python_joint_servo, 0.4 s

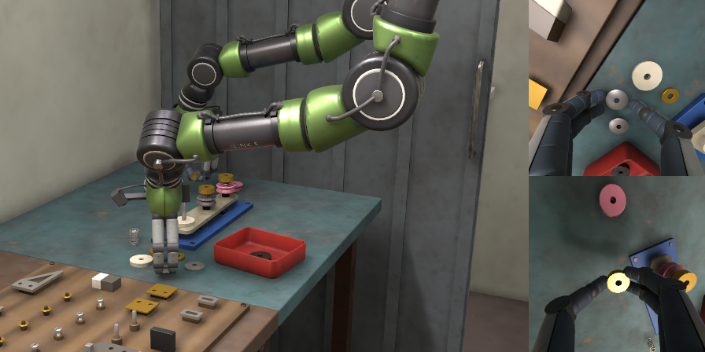R joints -9 30 45 -17 -49 -147, 649 -146 58, -16 5 -99, -95 28 17, 19, tips 0 -19 144, 12 17 145, -12 18 145. L joints 6 7 72 40 -65 102, 527 203 23, 0 0 -100, 52 -86 0, 32, tips 0 25 146, 12 -24 146, -12 -24 146. Torso joints 829. Base. Camera -99 1277 560, 37 -88 -30, -92 -39 2
right.servo_j([-0.154, 0.524, 0.790, -0.289, -0.847, -2.563])
right.gripper.move(0.019)
right.move_thumb(0.000, -0.019, 0.144)
right.move_index(0.012, 0.017, 0.145)
right.move_middle(-0.012, 0.018, 0.145)
left.servo_j([0.103, 0.117, 1.253, 0.695, -1.134, 1.783])
left.gripper.move(0.032)
left.move_thumb(0.000, 0.025, 0.146)
left.move_index(0.012, -0.024, 0.146)
left.move_middle(-0.012, -0.024, 0.146)
torso.move(0.829)
base.move(0.000, 0.000, 0.000)

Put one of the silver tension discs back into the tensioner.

right.servo_j([-0.154, 0.524, 0.791, -0.288, -0.848, -2.563])
right.gripper.move(0.003)
right.move_thumb(0.000, 0.008, 0.131)
right.move_index(0.012, -0.004, 0.135)
right.move_middle(-0.012, -0.006, 0.133)
left.servo_j([0.103, 0.121, 1.239, 0.699, -1.124, 1.776])
left.gripper.move(0.024)
left.move_thumb(0.000, 0.020, 0.146)
left.move_index(0.012, -0.020, 0.146)
left.move_middle(-0.012, -0.020, 0.146)
